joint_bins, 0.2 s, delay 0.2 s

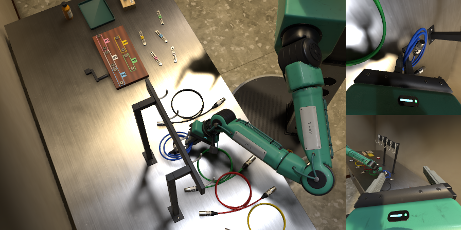R joints 56 17 -13 128 -99 77 -19, 465 -34 477, 25 96 -12, 89 -18 43, 110. L joints -49 66 27 135 31 -62 131, 409 482 23, 57 18 -80, 82 -5 57, 6. Torso joints 653. Camera 297 1075 1505, 12 -43 -90, -98 -18 -4

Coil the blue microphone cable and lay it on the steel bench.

128 128 128 128 128 128 128 255 128 128 128 128 128 128 128 0 128
